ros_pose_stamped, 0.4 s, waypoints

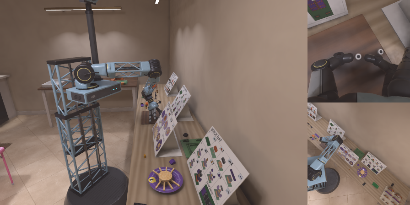R 322 587 24, 57 -7 -82, 3 -99 11, 28, tips 0 -26 157, 30 125 156, 0 25 160, -30 124 157. Base. Camera 1153 -839 792, -50 80 -34, 85 53 -2
pose: {position: {x: 0.3221, y: 0.5866, z: 0.0242}, orientation: {x: 0.954, y: 0.030, z: 0.296, w: 0.046}}
gripper: {position: 0.0277}
thumb: {thumb_x: 0.0000, thumb_y: -0.0261, thumb_z: 0.1567}
index: {index_x: 0.0303, index_y: 0.1252, index_z: 0.1564}
middle: {middle_x: 0.0000, middle_y: 0.0249, middle_z: 0.1599}
ring: {ring_x: -0.0303, ring_y: 0.1243, ring_z: 0.1573}
base: {forward: 0.0000, left: 0.0000, turn_left: 0.000}

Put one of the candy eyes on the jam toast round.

pose: {position: {x: 0.3217, y: 0.5849, z: 0.0229}, orientation: {x: 0.953, y: 0.032, z: 0.296, w: 0.051}}
gripper: {position: 0.0170}
thumb: {thumb_x: 0.0000, thumb_y: -0.0221, thumb_z: 0.1578}
index: {index_x: 0.0303, index_y: 0.1252, index_z: 0.1563}
middle: {middle_x: 0.0000, middle_y: 0.0175, middle_z: 0.1599}
ring: {ring_x: -0.0303, ring_y: 0.1242, ring_z: 0.1577}
base: {forward: 0.0000, left: -0.0001, turn_left: 0.000}
